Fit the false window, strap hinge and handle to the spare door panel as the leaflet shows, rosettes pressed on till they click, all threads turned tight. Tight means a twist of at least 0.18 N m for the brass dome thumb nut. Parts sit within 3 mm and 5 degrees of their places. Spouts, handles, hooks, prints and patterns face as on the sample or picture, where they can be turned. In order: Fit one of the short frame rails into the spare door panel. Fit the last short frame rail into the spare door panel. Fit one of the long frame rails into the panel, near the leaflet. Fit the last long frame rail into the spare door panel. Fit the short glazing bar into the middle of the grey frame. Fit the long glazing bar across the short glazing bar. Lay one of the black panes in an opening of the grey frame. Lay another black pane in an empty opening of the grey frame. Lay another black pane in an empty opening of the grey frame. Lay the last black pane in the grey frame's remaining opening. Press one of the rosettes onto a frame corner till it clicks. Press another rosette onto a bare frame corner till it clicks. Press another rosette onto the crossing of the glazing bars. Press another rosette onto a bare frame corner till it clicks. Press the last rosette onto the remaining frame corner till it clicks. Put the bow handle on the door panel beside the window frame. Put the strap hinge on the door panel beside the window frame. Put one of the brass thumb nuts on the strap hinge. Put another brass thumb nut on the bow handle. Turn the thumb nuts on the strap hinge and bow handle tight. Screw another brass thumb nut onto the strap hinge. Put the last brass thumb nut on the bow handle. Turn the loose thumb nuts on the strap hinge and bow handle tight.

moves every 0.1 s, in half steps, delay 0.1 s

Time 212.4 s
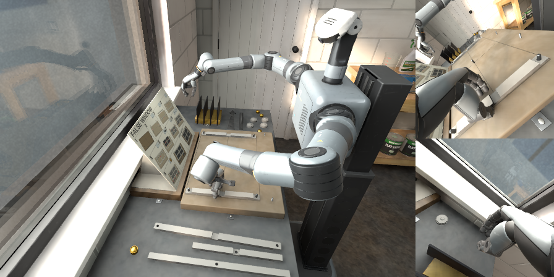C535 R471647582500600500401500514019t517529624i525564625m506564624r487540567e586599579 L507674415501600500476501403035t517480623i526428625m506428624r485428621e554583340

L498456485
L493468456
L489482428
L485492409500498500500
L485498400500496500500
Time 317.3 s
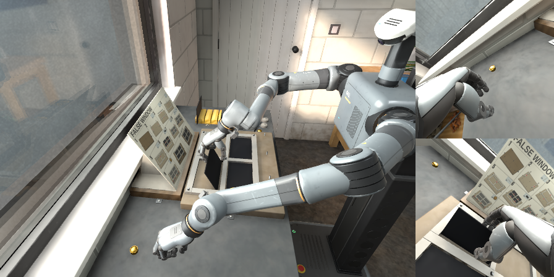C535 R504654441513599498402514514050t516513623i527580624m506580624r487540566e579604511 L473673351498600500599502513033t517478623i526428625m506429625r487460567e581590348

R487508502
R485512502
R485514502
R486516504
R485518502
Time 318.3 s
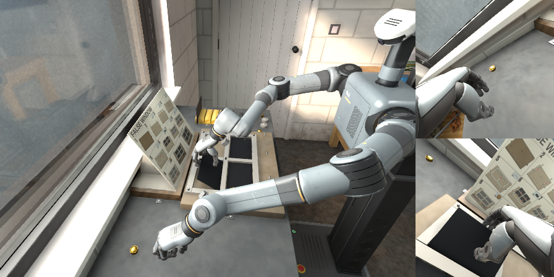C535 R496664443514599498402514514050t516513623i527580624m506580624r487540567e579608504 L473673351498600500599502513033t517478623i526428625m506429625r487460567e581590348

R492520500
R490518502
R493516502
R494512500i500500501
R497506500
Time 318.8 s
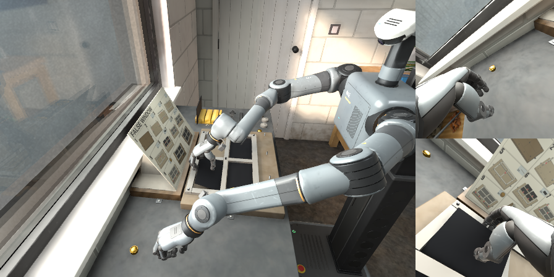C535 R493669443514599498402514514050t516513623i527580625m506580624r487540567e579610501 L473673351498600500599502513033t517478623i526428625m506429625r487460567e581590348

hold
R499498501
R493498502i500500499
R490500502
R492500500
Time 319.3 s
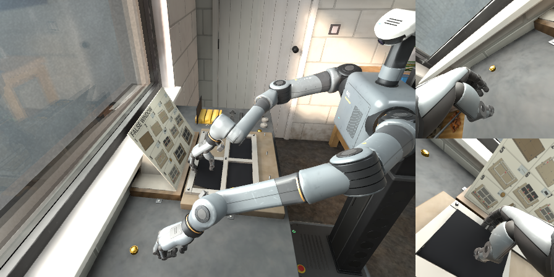C535 R492669443514599498402514514050t516513623i527580625m506580624r487540567e579610500 L473673351498600500599502513033t517478623i526428625m506429625r487460567e581590348

R490498502
R487498502
R487500502
R489500501
R493500502
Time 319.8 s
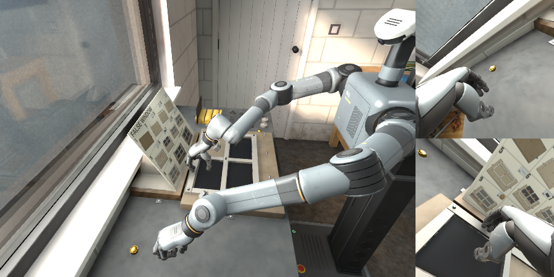C535 R489669444514599498402514514051t516513623i527580624m506580624r487540567e580610496 L473673351498600500599502513033t517478623i526428625m506429625r487460567e581590348

hold
hold
R501486501t500503500i500497500m500497500e495488503
R502470504t500509500i499492500m500492500e495480514
R506462527t500512500i499488500m500488500e495482544
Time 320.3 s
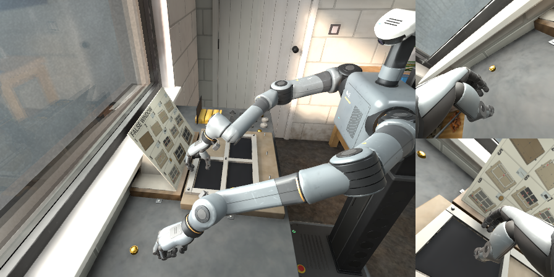C535 R489666444513599498402514514045t516516623i526577624m506577625r487540567e579607497 L473673351498600500599502513033t517478623i526428625m506429625r487460567e581590348

R510462555t500511500i499489500m500488500e499484577
R514468580500500503500t500509500m500495500
R518474594t500502500i500496500m500495500
R521476599501500501500t500502500i500497500
R521480599501498501500t501500500i500499500m500499500
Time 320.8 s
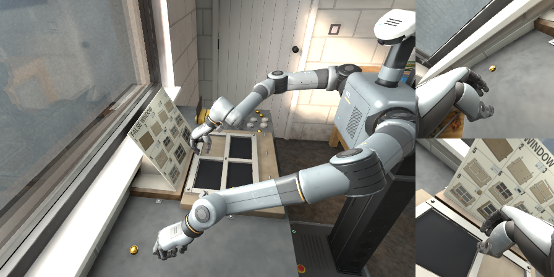C535 R493658465511599499402511514022t516527623i525566624m506565625r487540567e581605522 L473673351498600500599502513033t517478623i526428625m506429625r487460567e581590348

R520482598500498503500t501507498i500497499m500497498r500500499e530486589
R518484600t501500500i500501500m500499500r500500501
R520486601501500501500t500506499i500497500m500496499r500500499
R520484601501500501500t501511497i500494499m500494498r500500497
R521484599500500503500t500499501i500500501m500501501r500500501
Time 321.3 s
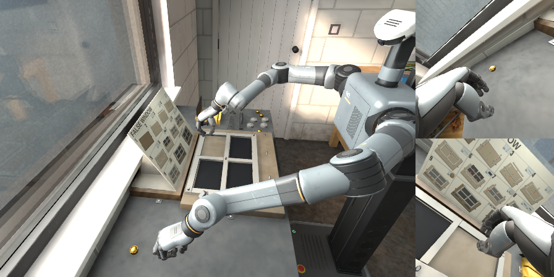C535 R498653493508600500401508514011t517534622i525562624m506561623r487540565e592602545 L473673351498600500599502513033t517478623i526428625m506429625r487460567e581591348

R520486598i500502501r500500501
R518486600500500503500t499493502r500500502e548482554
R520486601i500501500e551476551
R521486599501502501500
R520490598501502501500
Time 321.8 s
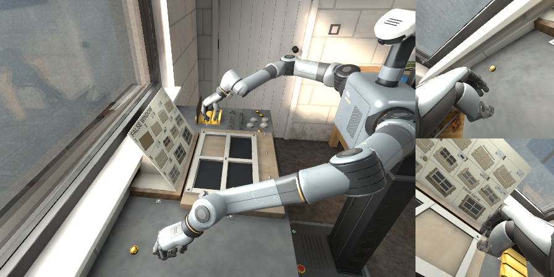C535 R504650521506600500401506514018t517530623i525564625m506564625r487540567e606598560 L473673351498600500599502513033t517478623i526428625m506429625r487460567e581591348

R518486600500500503500
R521488599500500503500
R520488601500500503500
R518490600500500503500e547478523
R520490601502500504500
